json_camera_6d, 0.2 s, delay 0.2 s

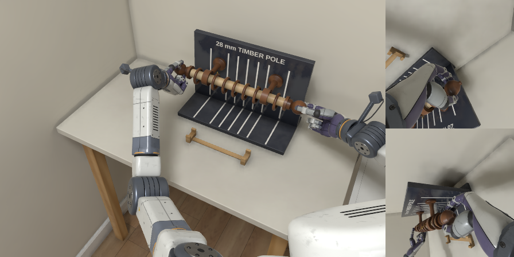R 317 -61 1017, -87 -34 35, 40 -7 92, 35, tips 13 21 124, 25 71 125, 6 72 125, -10 42 57, -22 41 52. L -41 -196 1162, 50 -64 58, -3 -69 -72, 34, tips 15 -22 124, 24 -72 125, 6 -71 124, -10 -41 57, -22 -41 52. Base. Camera 866, -2 -70 -71
{"right": {"position": [0.317, -0.061, 1.017], "rotation": [0.287, -0.937, -0.197, 0.396, -0.071, 0.916], "gripper": 0.035, "thumb": [0.013, 0.021, 0.124], "index": [0.025, 0.071, 0.125], "middle": [0.006, 0.072, 0.125], "ring": [-0.010, 0.042, 0.057], "little": [-0.022, 0.041, 0.052]}, "left": {"position": [-0.041, -0.196, 1.162], "rotation": [-0.866, -0.341, 0.366, -0.035, -0.689, -0.724], "gripper": 0.034, "thumb": [0.015, -0.022, 0.124], "index": [0.024, -0.072, 0.125], "middle": [0.006, -0.071, 0.124], "ring": [-0.010, -0.041, 0.057], "little": [-0.022, -0.041, 0.052]}, "base": [0.000, 0.000, 0.000]}

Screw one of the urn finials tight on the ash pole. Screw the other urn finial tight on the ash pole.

{"right": {"position": [0.318, -0.060, 1.017], "rotation": [0.290, -0.938, -0.190, 0.397, -0.063, 0.916], "gripper": 0.020, "thumb": [0.024, 0.049, 0.116], "index": [0.021, 0.056, 0.122], "middle": [0.006, 0.059, 0.121], "ring": [-0.010, 0.042, 0.056], "little": [-0.022, 0.042, 0.051]}, "left": {"position": [-0.043, -0.197, 1.161], "rotation": [-0.866, -0.341, 0.366, -0.039, -0.684, -0.729], "gripper": 0.019, "thumb": [0.018, -0.051, 0.115], "index": [0.023, -0.059, 0.122], "middle": [0.006, -0.060, 0.121], "ring": [-0.011, -0.044, 0.055], "little": [-0.022, -0.041, 0.051]}, "base": [0.000, 0.000, 0.000]}
